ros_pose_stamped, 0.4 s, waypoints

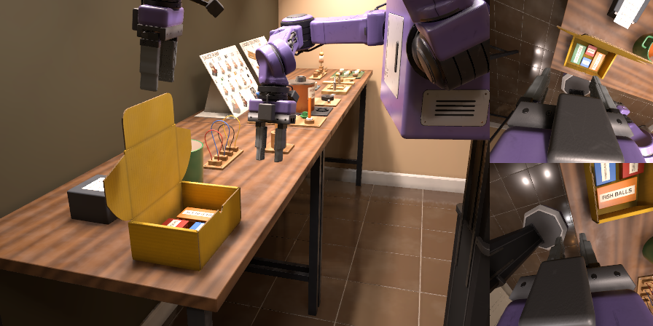R 379 5 166, 5 21 -98, 97 -26 0, 32. L 554 202 370, 15 -1 -99, -3 -100 0, 77. Base. Camera 277 1029 508, 14 -93 -33, -99 -14 -3
right_pose: {position: {x: 0.3790, y: 0.0050, z: 0.1657}, orientation: {x: -0.788, y: -0.606, z: -0.084, w: 0.066}}
right_gripper: {position: 0.0316}
left_pose: {position: {x: 0.5541, y: 0.2021, z: 0.3698}, orientation: {x: 0.997, y: -0.015, z: 0.076, w: 0.002}}
left_gripper: {position: 0.0774}
base: {forward: 0.0000, left: 0.0000, turn_left: 0.000}

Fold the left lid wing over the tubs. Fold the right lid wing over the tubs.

right_pose: {position: {x: 0.4683, y: -0.0593, z: 0.2096}, orientation: {x: -0.769, y: -0.613, z: -0.138, w: 0.113}}
left_pose: {position: {x: 0.5759, y: 0.2127, z: 0.3440}, orientation: {x: 0.977, y: -0.192, z: 0.091, w: 0.034}}
left_gripper: {position: 0.0615}
